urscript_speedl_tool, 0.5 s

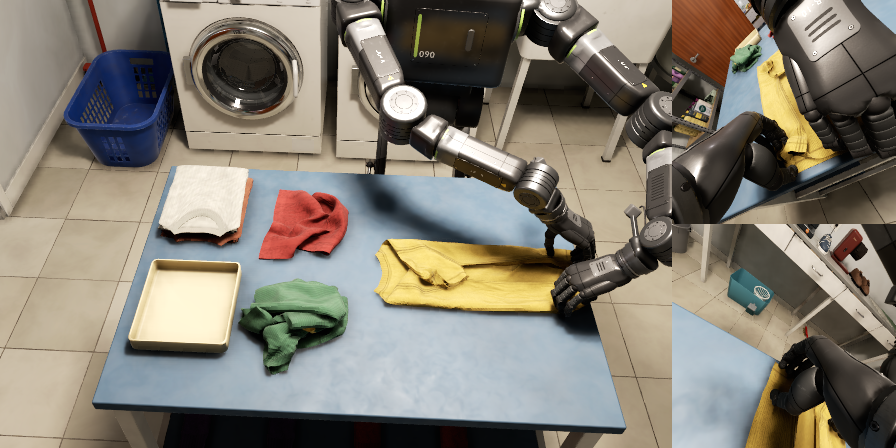R 508 1017 881, 1 100 -1, 99 -1 -14, 34, tips 15 22 124, 21 71 125, 4 71 124, -13 72 122, -28 74 109. L 498 1016 755, -1 100 0, 100 1 0, 33, tips 15 -23 124, 21 -70 125, 4 -71 125, -12 -71 121, -28 -74 110. Base. Camera 1034, 1 73 69, 100 -2 0

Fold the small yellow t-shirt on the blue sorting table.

speedl(in_tool([0.000, -0.008, 0.000, 0.00, 0.00, 0.00]), a=5) # right
rq_move(255) # right
set_thumb([0.011, 0.092, -0.040]) # right
set_index([0.000, -0.051, -0.016]) # right
set_middle([0.001, -0.028, -0.010]) # right
set_ring([0.000, -0.015, 0.000]) # right
set_little([0.000, -0.014, 0.000]) # right
speedl(in_tool([-0.001, -0.008, 0.000, 0.00, 0.00, 0.00]), a=5) # left
rq_move(199) # left
set_thumb([0.000, -0.012, 0.000]) # left
set_index([0.000, 0.017, -0.001]) # left
set_middle([0.000, 0.015, 0.001]) # left
set_ring([-0.001, 0.015, 0.001]) # left
set_little([0.000, 0.013, 0.000]) # left
set_base([0.000, 0.000, 0.000])
